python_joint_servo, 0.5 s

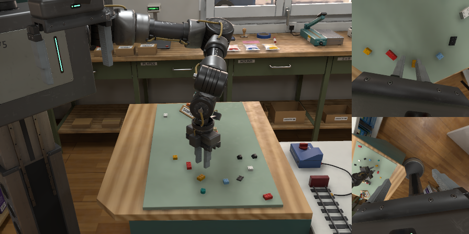R joints 153 0 -127 95 -46 60 -172, 456 -41 1362, 0 0 -100, 0 -100 0, 110. L joints 77 57 -101 117 -73 -16 52, 402 364 918, -1 0 -100, 99 -11 -1, 28. Torso joints 848. Base. Camera 970 -316 1545, -63 63 -46, 72 70 -3
right.servo_j([2.674, 0.002, -2.218, 1.658, -0.806, 1.047, -3.008])
right.gripper.move(0.110)
left.servo_j([1.340, 0.988, -1.764, 2.041, -1.282, -0.281, 0.912])
left.gripper.move(0.028)
torso.move(0.848)
base.move(0.000, 0.000, 0.000)

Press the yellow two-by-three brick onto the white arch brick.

right.servo_j([2.673, 0.003, -2.218, 1.658, -0.805, 1.046, -3.008])
left.servo_j([1.329, 0.894, -1.782, 1.984, -1.259, -0.298, 1.050])
